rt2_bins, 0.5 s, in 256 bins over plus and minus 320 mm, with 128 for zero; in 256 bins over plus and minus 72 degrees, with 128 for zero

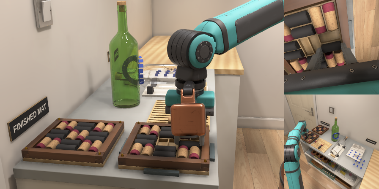R 528 686 42, 0 0 -100, -98 -21 0, 49. Camera 338 1398 405, 38 -87 -32, -92 -39 -3

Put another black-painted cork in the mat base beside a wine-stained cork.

0 128 128 128 128 128 129 107
